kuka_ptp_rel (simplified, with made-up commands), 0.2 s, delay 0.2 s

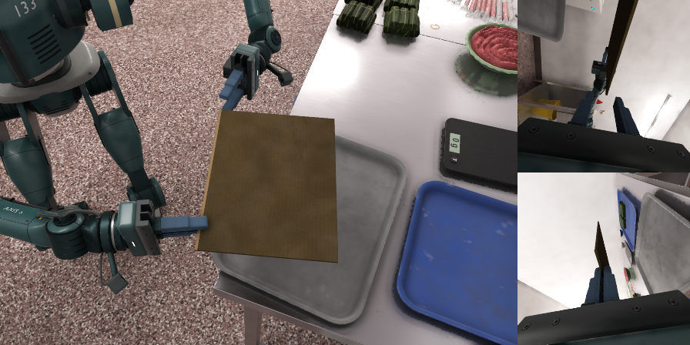R joints 63 -4 -55 55 -65 27 -155, 612 214 201, 32 95 0, -1 0 -100, 3. L joints 33 114 -71 118 -139 -55 126, 369 360 196, 68 -73 2, -2 1 100, 35. Torso joints 265. Camera 943 154 833, -51 25 -83, 42 91 2

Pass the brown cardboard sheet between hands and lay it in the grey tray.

R: PTP_REL {A1 7.50, A2 0.45, A3 -13.17, A4 1.41, A5 -2.53, A6 -8.66, A7 15.93}
R: GRIP(0.0)
L: PTP_REL {A1 -0.15, A2 1.73, A3 -2.14, A4 2.04, A5 0.04, A6 -1.15, A7 -2.04}
SET_torso({t1 0.8})
